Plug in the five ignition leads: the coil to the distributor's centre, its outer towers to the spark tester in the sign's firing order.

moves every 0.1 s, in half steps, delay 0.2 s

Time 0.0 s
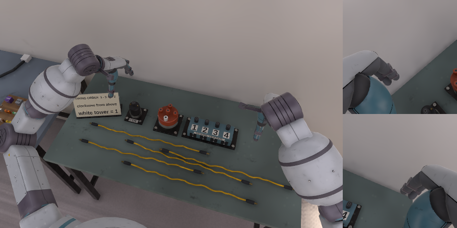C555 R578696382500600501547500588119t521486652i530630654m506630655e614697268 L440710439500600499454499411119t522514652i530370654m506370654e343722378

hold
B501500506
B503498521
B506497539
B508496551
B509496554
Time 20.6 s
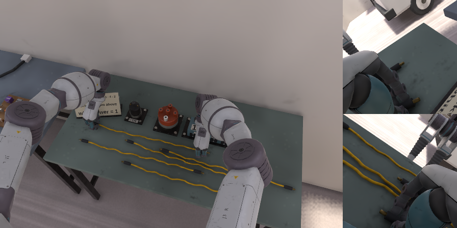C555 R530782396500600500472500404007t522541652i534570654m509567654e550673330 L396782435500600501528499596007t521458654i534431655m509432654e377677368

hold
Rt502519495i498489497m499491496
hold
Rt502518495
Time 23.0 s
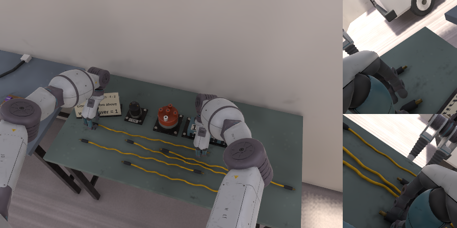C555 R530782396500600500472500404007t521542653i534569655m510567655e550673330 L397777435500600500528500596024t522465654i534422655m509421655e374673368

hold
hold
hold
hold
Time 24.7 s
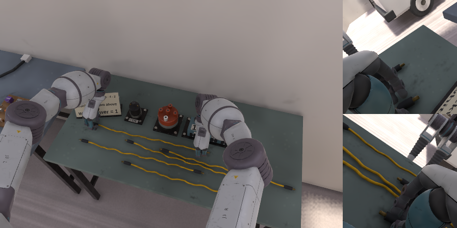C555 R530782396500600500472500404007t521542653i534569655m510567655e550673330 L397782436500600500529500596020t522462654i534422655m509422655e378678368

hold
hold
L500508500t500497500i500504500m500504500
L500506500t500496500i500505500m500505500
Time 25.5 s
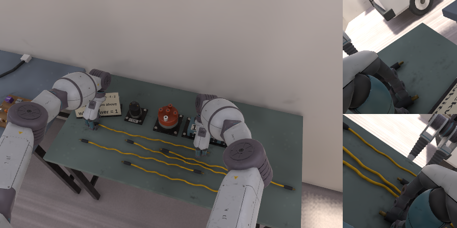C555 R530782396500600500472500404007t521541653i534569655m510567655e550673330 L397782436500600501528499596015t522460653i534425655m509426655e379678368

Lt500494498i500503499m500503498
Lt501485495i499508498m500507497
Lt502476491i498512496m499512495
Lt502474490i498511496m499512494
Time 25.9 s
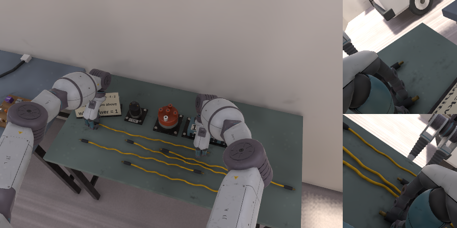C555 R530782396500600500472500404007t521541653i534569655m510567655e550673330 L397782436500600501528499596013t522459654i534423655m509428654e379678368

Lt502474490m499512494
Li498510497
R500500500 L499500498
R500472500 L499472498
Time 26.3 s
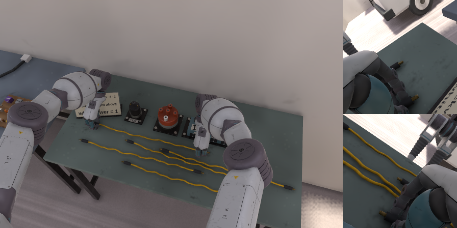C555 R530782396500600500472500404007t521541653i534569655m510567655e550673330 L397783436500600501529499596008t522456653i533427654m509431654e379678368

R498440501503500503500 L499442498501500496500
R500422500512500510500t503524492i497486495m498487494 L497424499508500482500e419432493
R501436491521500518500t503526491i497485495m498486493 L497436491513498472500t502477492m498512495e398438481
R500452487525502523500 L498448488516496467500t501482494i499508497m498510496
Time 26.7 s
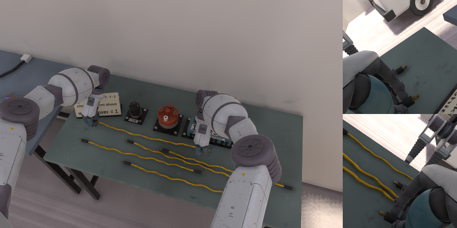C555 R530772397497600505472504404007t521541653i534569655m509567655e558664328 L397772437505600503529495596006t522455652i533427654m510431654e369669368

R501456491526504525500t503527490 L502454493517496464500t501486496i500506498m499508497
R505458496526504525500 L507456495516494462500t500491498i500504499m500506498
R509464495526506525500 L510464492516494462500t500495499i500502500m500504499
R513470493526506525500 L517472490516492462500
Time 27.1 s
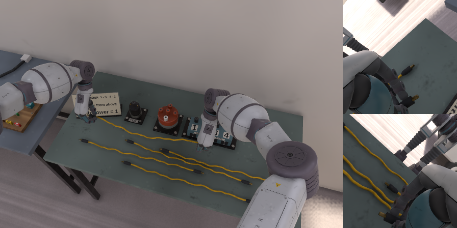C555 R530762396484596522469516406006t521541653i534568655m509567655e573657319 L398763435525596515524479595007t522455653i533427654m509430655e351662363

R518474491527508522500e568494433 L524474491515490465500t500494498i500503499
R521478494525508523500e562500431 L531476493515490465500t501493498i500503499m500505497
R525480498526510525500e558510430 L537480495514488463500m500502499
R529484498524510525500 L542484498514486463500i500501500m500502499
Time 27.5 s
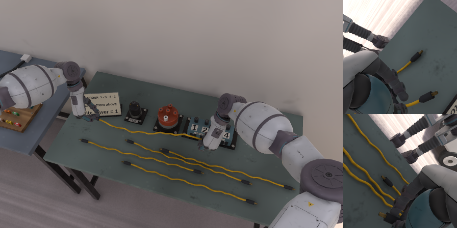C555 R532755396472586542461529413006t520541653i534568655m509567656e588654305 L403755434547584528510464593000t522451652i533429654m509434654e335661354

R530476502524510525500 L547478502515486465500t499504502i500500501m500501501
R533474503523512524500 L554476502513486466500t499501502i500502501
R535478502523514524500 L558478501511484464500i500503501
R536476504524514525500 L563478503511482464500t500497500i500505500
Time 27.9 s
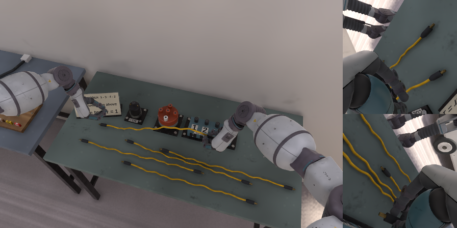C555 R538749397462571558449536422006t520542653i534568655m509567656e600657290 L413750435563566541491454588000t522451652i533430654m509435654e325663347

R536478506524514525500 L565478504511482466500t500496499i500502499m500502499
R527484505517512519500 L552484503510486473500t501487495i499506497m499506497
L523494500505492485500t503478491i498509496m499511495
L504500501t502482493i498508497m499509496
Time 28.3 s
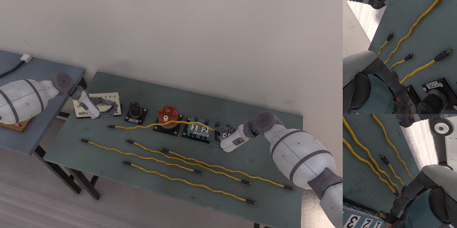C555 R546743398458554573435539435006t520542653i534568655m509568656e607662276 L427744436570547554468452582000t521449653i533434654m509436654e321667343

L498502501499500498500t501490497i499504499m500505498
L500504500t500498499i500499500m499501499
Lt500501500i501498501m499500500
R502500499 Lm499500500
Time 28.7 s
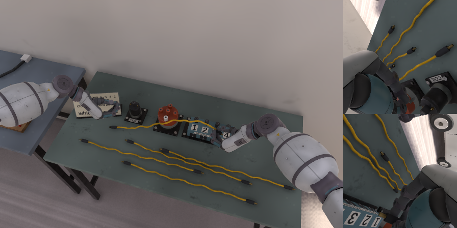C555 R546743398458551575433539436006t520542653i534568655m509568656e608664273 L428743436571543556465453581000t522447652i533435654m509437654e320669342

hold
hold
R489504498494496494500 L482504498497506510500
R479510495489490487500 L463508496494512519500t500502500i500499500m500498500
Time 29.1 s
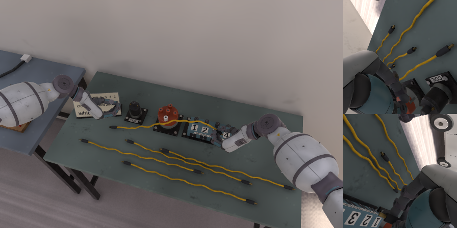C555 R546742398458551575433539436006t520542653i534568655m509568656e608664273 L429743436571543556465453581000t522448652i534433655m508436654e320669342

R469514496483488481500 L450508497492514526500t500507501i500494500m501492500
R467522497479488478500 L447514494489516529500t499512501i500490500m501487500
R465520498477486478500 L447514495488518532500t499512501i500490500m501488500
R469520496477488478500 L450516497487516534500t500508500
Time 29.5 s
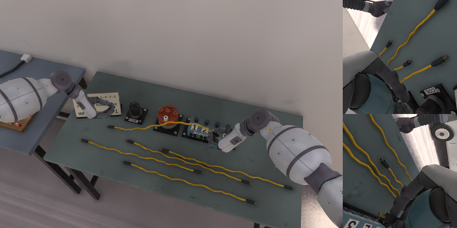C555 R541745397459562567442538428006t520542653i534568655m509568656e606661279 L421745435568555548479452585001t522452653i534430655m509432654e321666343

R472520499477488476500 L457512498487514534500
R472520499475488477500 L461512497485514535500
R473516503475490477500 L466510499485512535500
R476516504475492477500 L472510504485512535500
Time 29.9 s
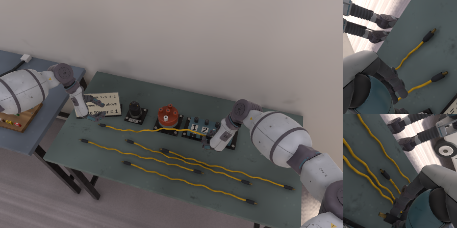C555 R535751396465579551455534417006t520542653i534568655m509568656e598656293 L410749433558574535500457590020t521462653i534422655m509422654e326662348

R480516505473492478500 L478512504483510536500
R483520506473494478500e429492570 L485516505483508536500
R488526508473494478500 L494520506483508536500
R493530509475494477500 L498524507483508536500
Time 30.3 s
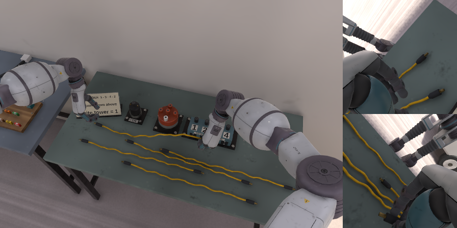C555 R531755396476591532465523409006t520542653i534568655m509568656e586653307 L403752433540589521517470594020t522462653i534422655m509422654e336660355

R496538506473496478500 L504532505483504536500e592506544
R498544505474498480500 L507538502483502536500
R499548504476498481500 L510542503484502533500
R499550504481498481500 L509548501485502531500
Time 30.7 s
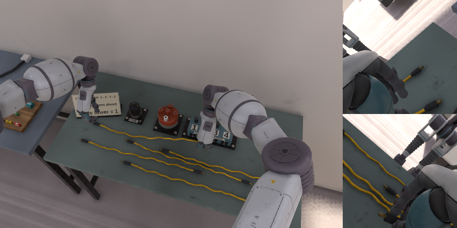C555 R530762396490599512471509405006t520542653i534568655m509568656e570656321 L402759433517598508526487596020t522462653i534422655m509422654e352661363

R501554502487500488500 L506550500492502520500
R500550500 L506546498
R501532497t504525492i497487495m499486493 L503528497
R499510498t503522493i497488495m499487493 L501508497500500500500
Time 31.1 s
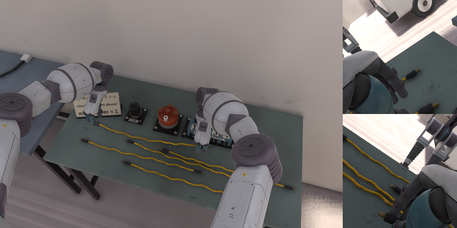C555 R530773397500600499472499404006t520542653i534568655m509568656e555666329 L403769433500600500529500596020t522462653i534422655m509422654e371668369

Rt503520494i497489496m499488494
hold
hold
hold
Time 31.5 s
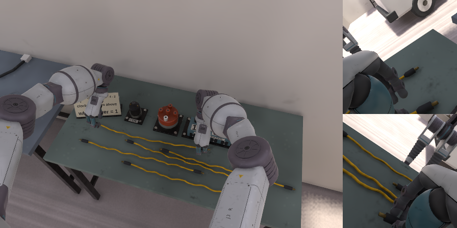C555 R530776396500600500472500404007t521541653i534568655m510567656e553669329 L403771433500600500529500596020t522462653i534422655m509422654e373670368

hold
R500500500 L500498500
hold
R501500502 L501500502
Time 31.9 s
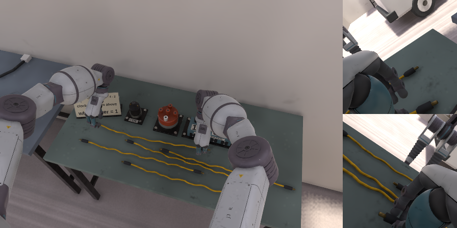C555 R530776396500600500472500404007t521541653i534568655m510567656e553669329 L403771433500600500529500596020t522462653i534422655m509422654e373670369

hold
hold
L484518510500506500500
L469536520500510500500
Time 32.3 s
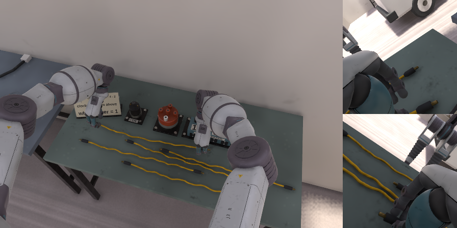C555 R530776396500600500472500404007t521541653i534568655m510567656e553669329 L403771433500600500529500596020t522462653i534422655m509422654e373670369

L472546516500508500500
L484542510501504502500
L495534504
L497528499
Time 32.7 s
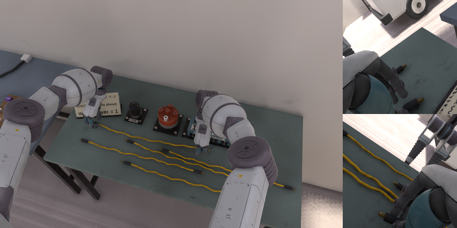C555 R530776396500600500472500404007t521541653i534568655m510567656e553669329 L398779436501600500534500594020t522462653i534422655m509422654e377675368

L499516498
hold
hold
hold
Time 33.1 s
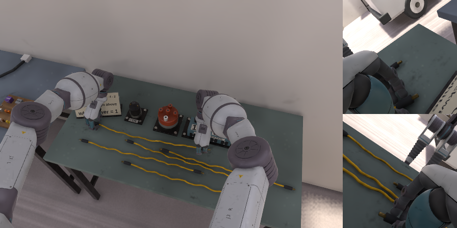C555 R530776396500600500472500404007t521541653i534568655m510567656e553669329 L398783436500600500534500594020t522462653i534422655m509422654e381679368

Lt499499500i500502500m500501500
Lt500496500i500505500m500504500
hold
Li500499500m500504500
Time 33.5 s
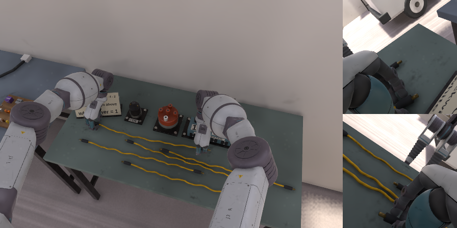C555 R530776396500600500472500404007t521541653i534568655m510567656e552669329 L398783437500600501534499594019t521462653i534422655m509422654e381678368

Lt500495500m500505500
hold
Lt500494500m500505500
L499506498t500493500m499500500
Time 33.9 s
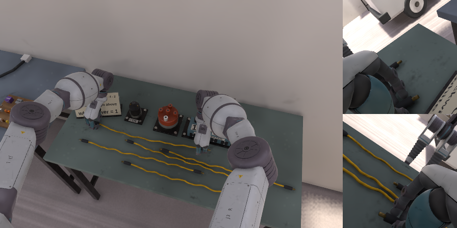C555 R530776396500600500472500404007t521541653i534568655m510567656e553669329 L398782437500600501534499594014t522460654i534422655m509429654e380678368

Lt500497499i500501500m500501500
Lt501488496i499506499m499504498
Lt502479492i498510497m499510495
Lt502473490i498512496m499512494
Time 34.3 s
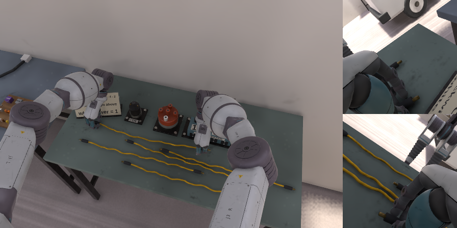C555 R530776396500600500472500404007t521541653i534568655m510567656e553669329 L398782437500600501534499594013t522459654i534423655m509429655e380678368

Lt502474490i498511496m499512494
hold
hold
hold
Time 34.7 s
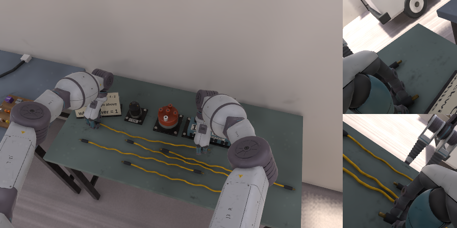C555 R530776396500600500472500404007t521541653i534568655m510567656e553669329 L398783437500600501534499594008t522456653i533426654m509430654e381678368

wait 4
R500478500 L499472498499500498500
R499456498503500501500 L499440498501500496500
R499446498512500509500t503522493i498488495 L498424501507500485500
R497458492521500518500t503525492i498486495m497486493 L495438493511500473500
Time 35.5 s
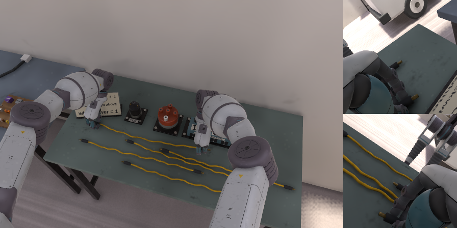C555 R530775396500600500472500404007t521541653i534568655m510567656e554668329 L398781436500600500534500594007t522455653i533426654m508430654e379677368

R499468490524502521500t503527490i497485494m497485492 L496452489514498467500
R501466496525504523500t504528490e579464453 L500452494515496465500
R503468497525504523500t504528490 L505456496514494463500
R508476493525504523500 L508464493513494464500
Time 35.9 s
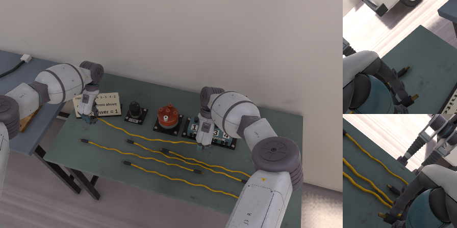C555 R530765396491599513471510405006t520541653i535567655m509568656e568659322 L398767436516598508533487594007t522455653i533426654m508430654e359666365

R512476492525506523500 L514472491513492466500e425488463
R514476493525506523500 L520474491515490465500e432492463
R519480493523506524500 L525476493515490465500
R520480497523508524500 L530478496513490464500
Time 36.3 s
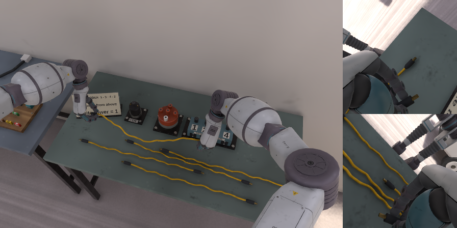C555 R531758396477592533465523409006t520541653i534567655m509568656e583654310 L401759435539590520523470593007t521455653i533426654m508430654e341662358

R523482498523510522500 L535482498511488464500
R526480501523510522500 L540482500513486466500
R529478503523510524500 L547478500513486466500
R530478502523512524500 L551476499511486466500
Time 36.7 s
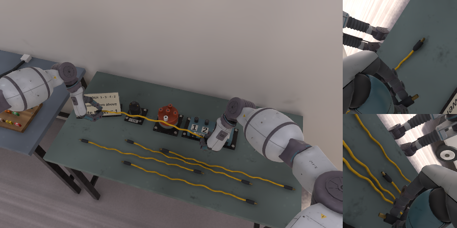C555 R535753396466580550456533417006t520541653i534568655m509567656e595656296 L408753435558575532506457590007t521455653i533426654m508430654e330663351

R533476503523514522500 L555478499509484467500
R533476503521512522500 L558478503509482467500
R532478506521512522500 L561480504509480467500
R532480508521514522500 L563482503509480467500
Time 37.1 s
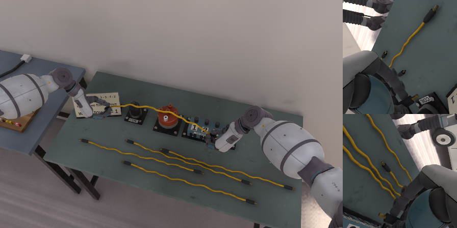C555 R541747397460564565443538427006t520541653i534568655m509567656e604660282 L419747435569557545485451586007t521455653i533426654m508430654e324666345

R532480508519516523500 L566482502508480468500
R532484506519516525500 L568484501506480468500e499530490
R532488506520516525500 L571488502505478466500e504534492
R530492506517516524500 L573492502506478468500
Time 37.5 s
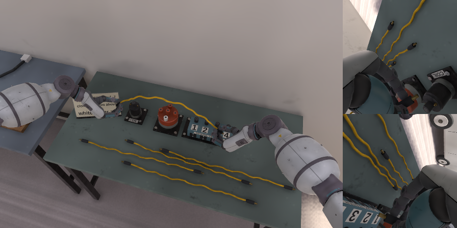C555 R548741399458547578430538439006t520541653i534568655m509567656e609666271 L433741437572537558461452579007t521455653i533426654m508430654e321672342

R526494508517518524500 L574496499504478469500
R520498508517518524500 L577500496502476470500
R513504508515518524500 L580504493502474470500
R508504510515518524500 L584502491502474470500
